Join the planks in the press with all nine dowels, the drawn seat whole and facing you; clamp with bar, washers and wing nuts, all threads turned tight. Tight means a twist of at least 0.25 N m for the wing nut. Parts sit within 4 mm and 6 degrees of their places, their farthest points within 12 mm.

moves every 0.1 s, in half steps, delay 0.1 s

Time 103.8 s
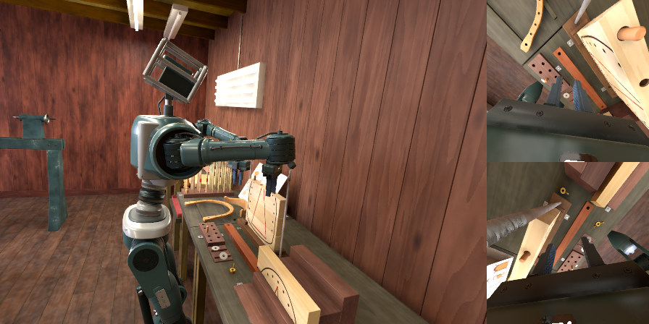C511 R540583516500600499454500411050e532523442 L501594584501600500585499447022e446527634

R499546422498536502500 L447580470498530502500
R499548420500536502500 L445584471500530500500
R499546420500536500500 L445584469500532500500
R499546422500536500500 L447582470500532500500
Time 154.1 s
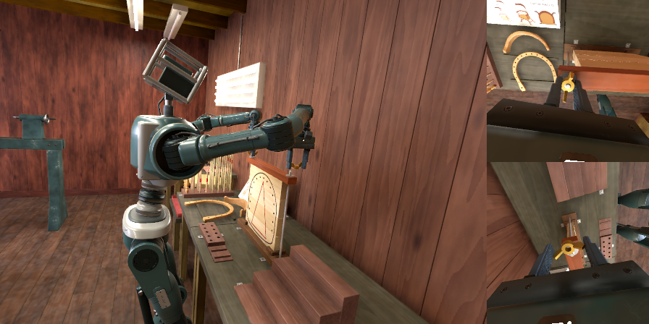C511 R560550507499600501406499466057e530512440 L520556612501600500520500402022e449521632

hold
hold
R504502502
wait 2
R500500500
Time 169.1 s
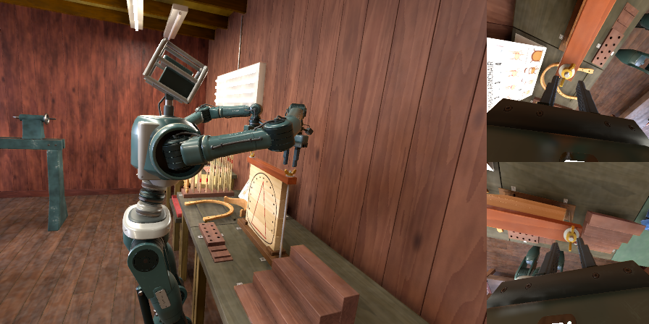C511 R556549517498600501572502430034e531513449 L518548613499600500416499446034e447507629

hold
R504518498500500498500 L502516500
R506536496498500498500 L504534498
R507546493 L506542497500500498500
R506538496498500498500 L506536497
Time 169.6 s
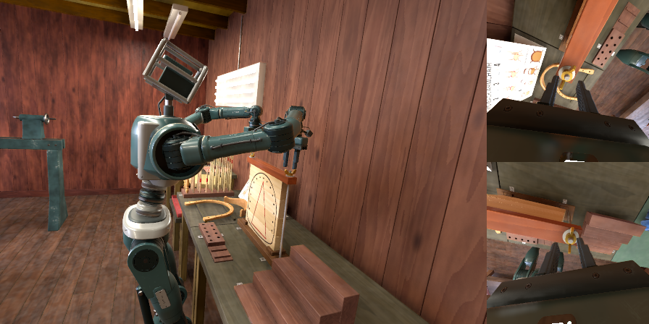C511 R556553517499600500572500430034e531515448 L518552613498600501416499446034e447509629

R504524496 L502524498
hold
R500500500
R500500500500500500466 L500498500500500500466
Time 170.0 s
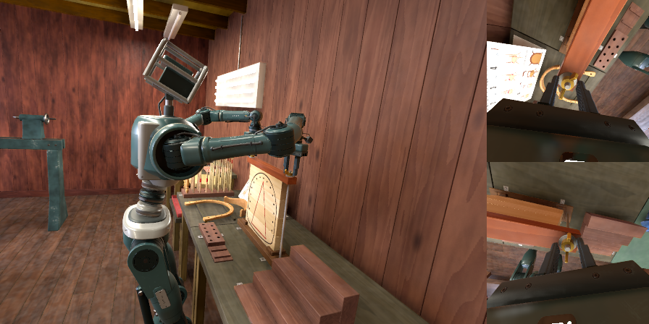C511 R557558516500600499572499430034e532517447 L519557612500600500416500446034e447511630

hold
hold
hold
hold
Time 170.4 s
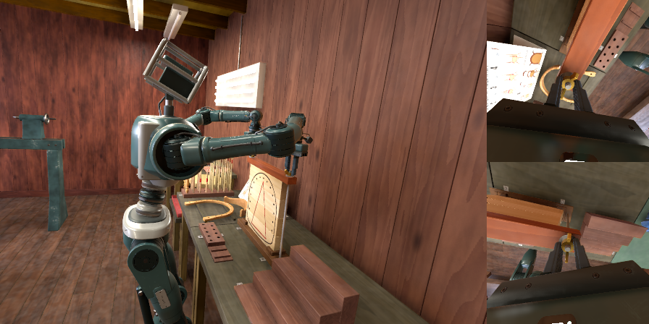C511 R557558516500600499572499430022e532517447 L519557612500600500416500445021e447511630

hold
R500500500500506500500 L500500500500506500500
R500500500500538500500 L500500500500538500500
R500500500500576500500 L500500500500574500500
R500500500500594500500 L500500498498590500500
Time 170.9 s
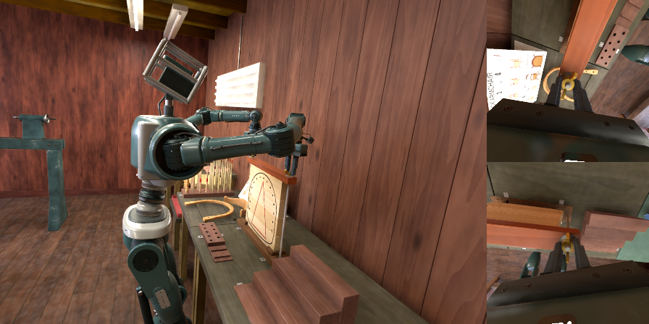C511 R557558516500600499559499419022e532517447 L519557612500600501408500460022e447511630

R500500500500596500500e496486498 L498500498498594502500e500502500
R500500500502594500500 L498500500500592502500
R498500500502592500500 L498500500500590500500
R498500500500580502500 L498500500500578500500
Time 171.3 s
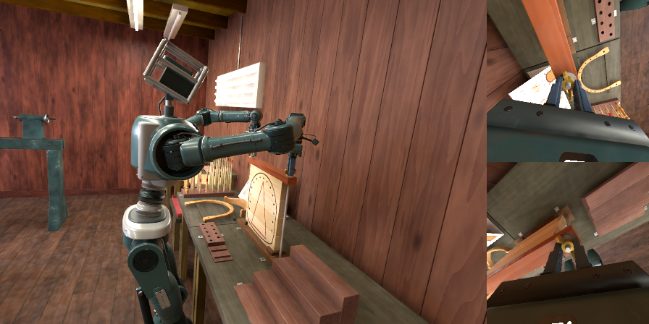C511 R557558516500600499496499400022e531515447 L520557612500600501403500524022e447512630

R500500500500564502500 L498500500500562502500
R500500500500540500500 L498500500500538502500
hold
hold
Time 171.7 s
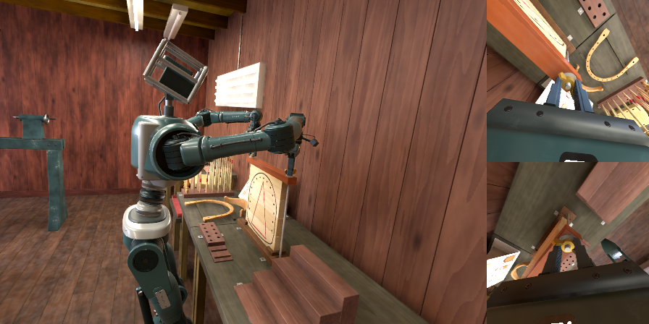C511 R557558516500600499468499405025e531515447 L520557612500600500417500555022e447513631

hold
hold
R500500500500522500518 L498500500500528500500
L498500500500546500500
L498500500500536502500
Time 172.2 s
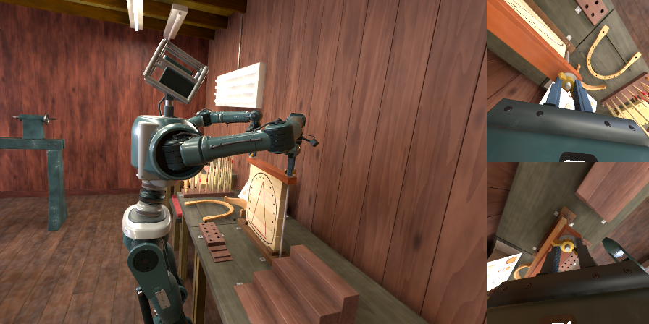C511 R557558516500600499464499407035e531515447 L520557612500600501423500564022e447513631

hold
hold
R500496500
R500482500
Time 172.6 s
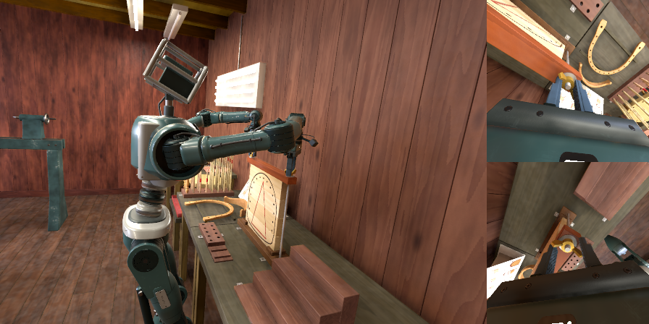C511 R557558516500600499459499409043e531514447 L520557612500600501429500570022e448514631

R496464500
R483448491
R468440479
R447452462
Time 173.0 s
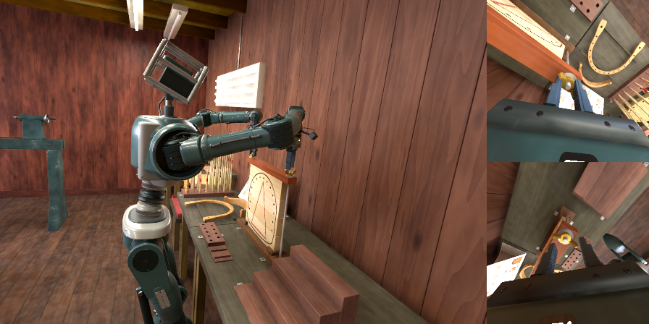C511 R555550515500600499459499409043e530512447 L520557612500600501429500571022e447514631

R429470450e483482439
R423478446
R427482450
R442486461
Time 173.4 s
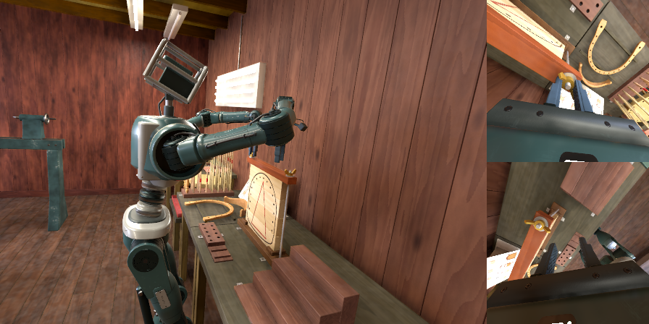C511 R543544506501600499459500409043e527508435 L520557612500600501429500571022e448514631

R462490473
R479496488
hold
hold
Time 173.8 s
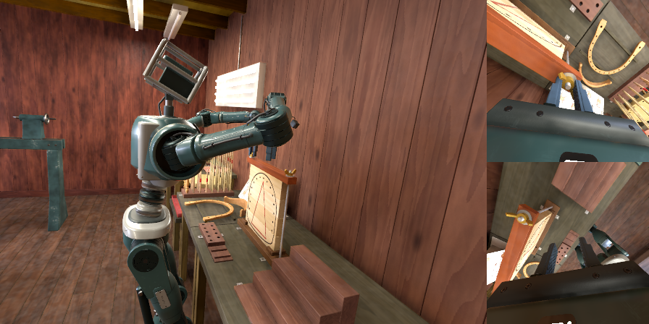C511 R533542500500600499459499409043e525507429 L520557612500600501429500571022e448514631

R500500500
L498500500500508500500
L498500500500526500500
L498500500500544502500
L498500500500536502500
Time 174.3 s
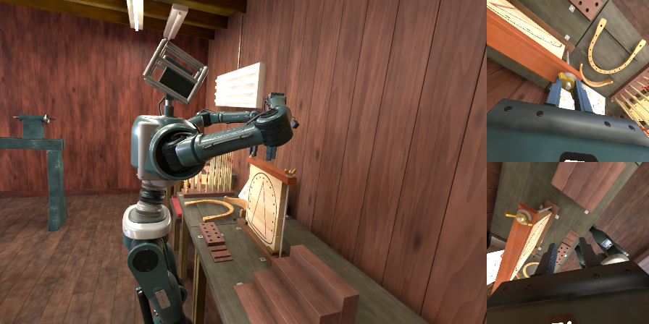C511 R533542500500600499459499409043e525507429 L520557612500600501431500572022e447514631

hold
L498500500500510502500
hold
hold
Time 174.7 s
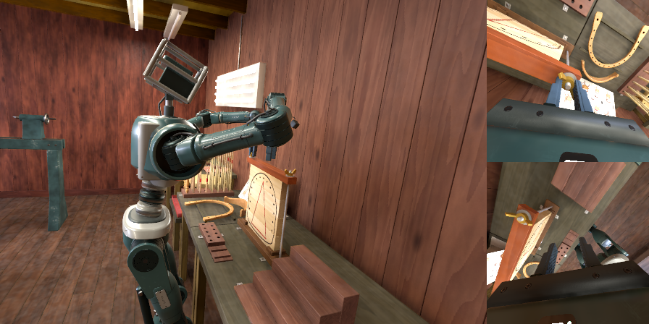C511 R533542500500600499459499409043e525507429 L520557612500600501443500582022e448514631

L498500500500528502500
L498500500500546502500
L498500500500538502500
hold
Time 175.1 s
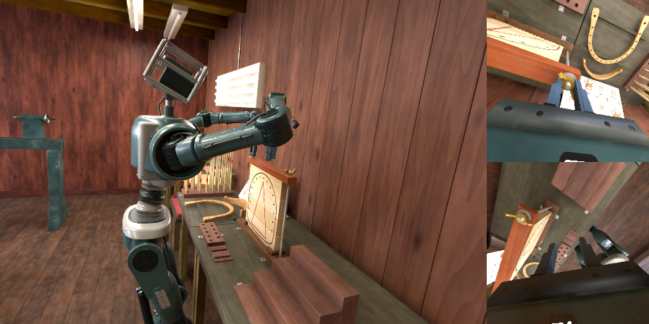C511 R533542500500600499459499409043e525507429 L520557612500600501455500589022e448515631

hold
L498500500500530502500e500492498
L498500500500548502500
L498500500500540502500
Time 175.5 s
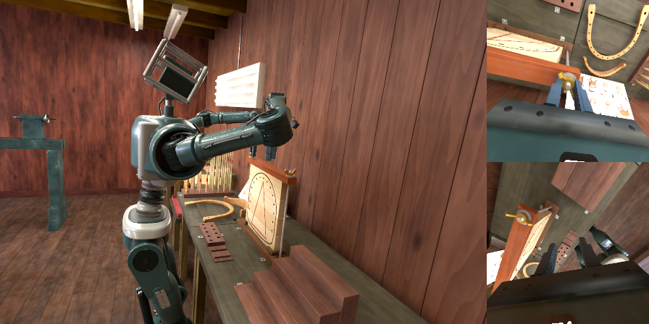C511 R533542500500600499459499409043e525507429 L520557612500600501465499594022e448514631

hold
hold
hold
L498500500500530502500
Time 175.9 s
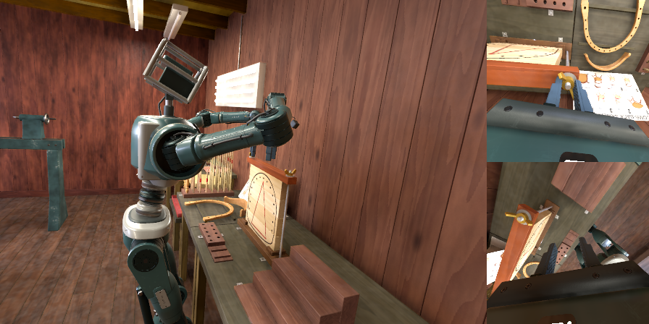C511 R533542500500600499459499409043e525507429 L520557612500600501478499597022e448514631

L498500500500548502500
L498500500500540502500
hold
L498500500500522502500
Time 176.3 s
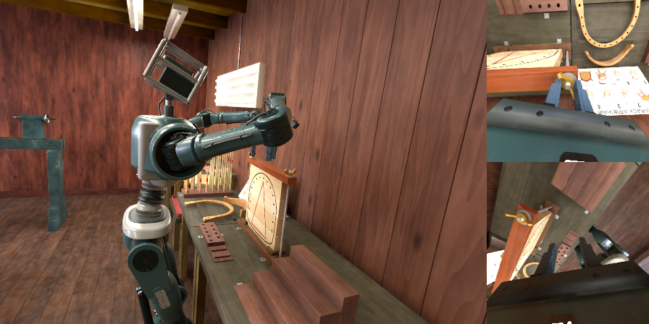C511 R534542500500600499459499409043e525507429 L520557612501600501491499600024e448515631

hold
hold
L498500500500520502519
hold
hold
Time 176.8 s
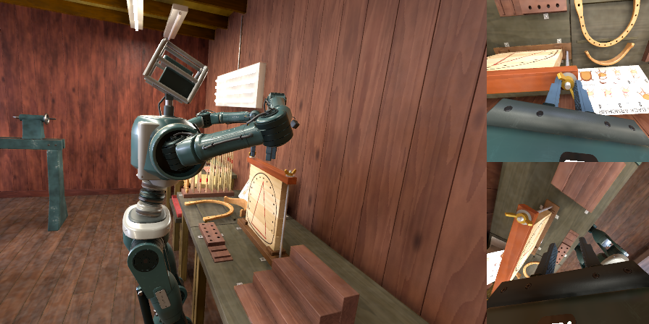C511 R533542500500600499459499409043e525507429 L520557612500600501492500600024e448515631

hold
L500496498
L500482500
L498464500
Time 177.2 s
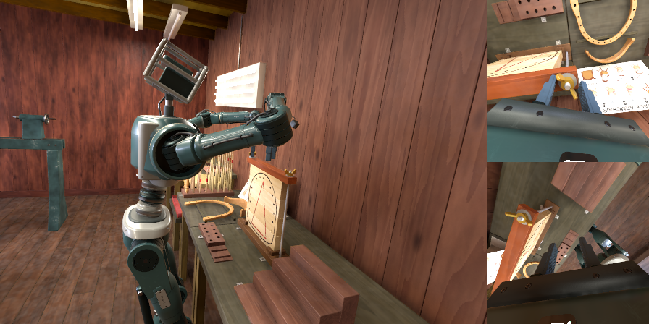C511 R533542500500600499459499409043e525507429 L519557612500600501500499600043e448515631

L484448497
L463440493
L435450490
L417468487
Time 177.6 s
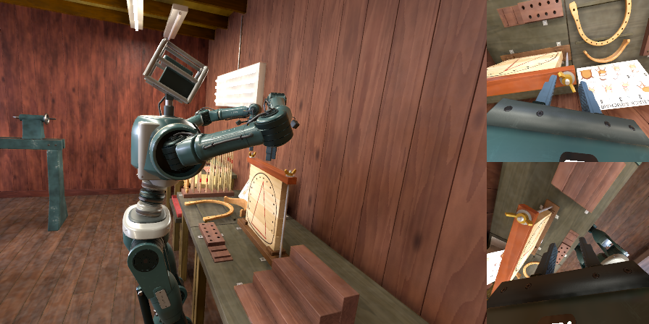C511 R534542500500600499459499409043e525507429 L516547612500600501501499600043e446511631

L408478486
L415482487
L433486490
L453490494e462500507
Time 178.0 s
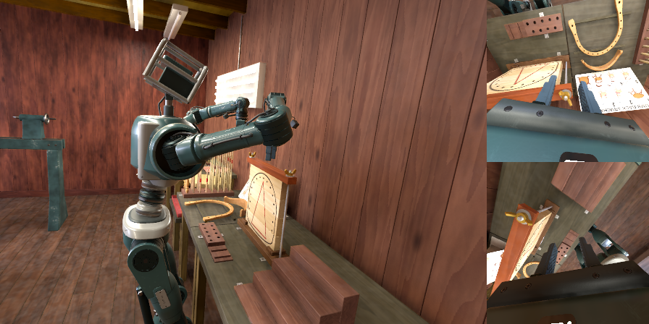C511 R533541501500600499459499409043e525507429 L498541609500600501501499600043e432512635

L478496496
hold
hold
L500500500
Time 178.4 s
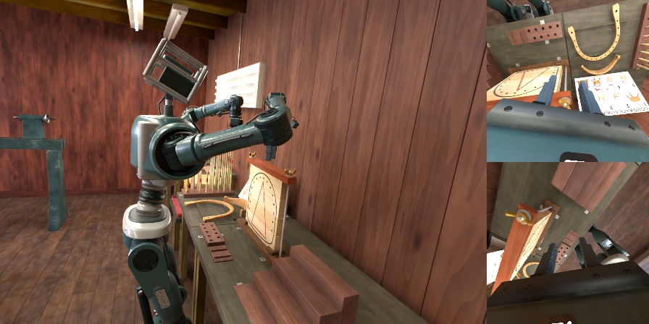C511 R533542501500600499459499409043e525507429 L491540608500600501501499600043e427512636

hold
hold
hold
hold
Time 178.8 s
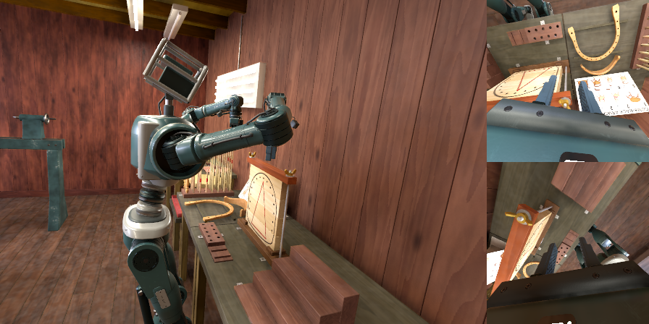C511 R533542501500600499459499409043e525507429 L491540608500600501501499600043e427512636

hold
hold
hold
hold
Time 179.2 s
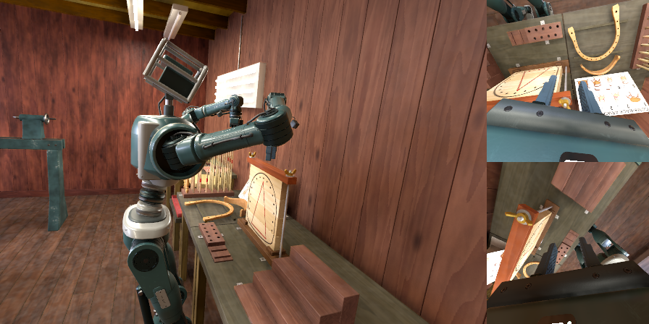C511 R533542501500600499459499409043e525507429 L491540608500600501501499600043e427512636

done
